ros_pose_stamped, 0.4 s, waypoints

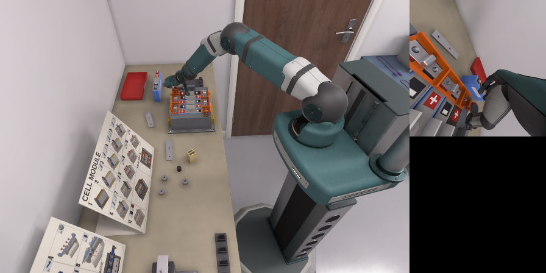R 387 -670 129, -25 -50 -83, 90 -44 -1, 17, tips 17 24 107, 17 70 108, 6 43 74. Base. Camera 495 425 936, -16 -65 -74, -97 25 -1
pose: {position: {x: 0.3867, y: -0.6697, z: 0.1290}, orientation: {x: 0.811, y: 0.507, z: -0.249, w: 0.152}}
gripper: {position: 0.0171}
thumb: {thumb_x: 0.0169, thumb_y: 0.0245, thumb_z: 0.1065}
index: {index_x: 0.0169, index_y: 0.0697, index_z: 0.1076}
middle: {middle_x: 0.0060, middle_y: 0.0435, middle_z: 0.0741}
base: {forward: 0.0000, left: 0.0000, turn_left: 0.000}

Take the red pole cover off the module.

pose: {position: {x: 0.3773, y: -0.7243, z: 0.1236}, orientation: {x: 0.819, y: 0.491, z: -0.255, w: 0.150}}
thumb: {thumb_x: 0.0170, thumb_y: 0.0242, thumb_z: 0.1066}
index: {index_x: 0.0166, index_y: 0.0698, index_z: 0.1076}
middle: {middle_x: 0.0063, middle_y: 0.0435, middle_z: 0.0739}
base: {forward: 0.0000, left: 0.0000, turn_left: -0.001}
